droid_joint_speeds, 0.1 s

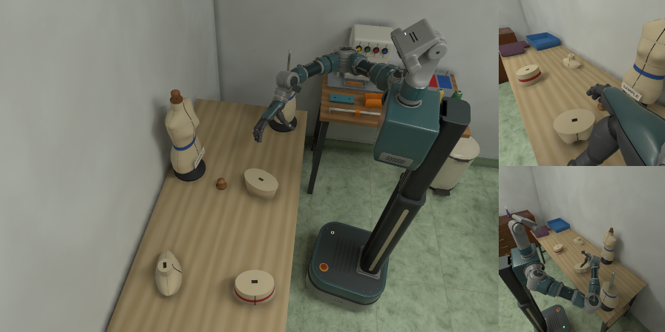R joints 67 45 -72 107 98 -52 19, 465 31 1048, -41 41 -81, 70 71 0, 96, tips 16 -29 113, 21 121 114, 4 122 115, -13 123 111, -29 119 90. Torso joints 760. Base. Camera 220 1030 2113, 21 -59 -78, -94 -34 0

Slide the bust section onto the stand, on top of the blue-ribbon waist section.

[-0.24, -0.69, -0.05, -0.85, 0.24, -0.19, -1.06, 0.00, 0.000, 0.000, 0.000, 0.000, 0.000, 0.000, 0.000, 0.000, 0.000, 0.000, 0.000, 0.000, 0.000, 0.000, 0.000, 0.000, 0.000, 0.000, 0.00]
